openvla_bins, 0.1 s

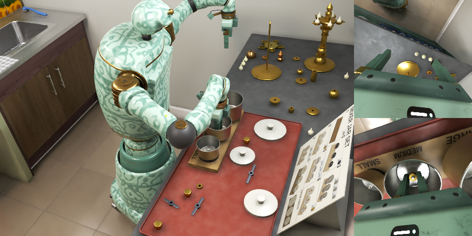R 170 42 1491, 8 77 63, 43 -60 68, 21. L 254 -387 1811, 9 77 63, 25 -63 73, 110. Base. Camera 1061, -9 -77 -63

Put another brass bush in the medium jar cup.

128 130 130 128 128 128 0 128 128 128 128 128 128 255 128 128 128
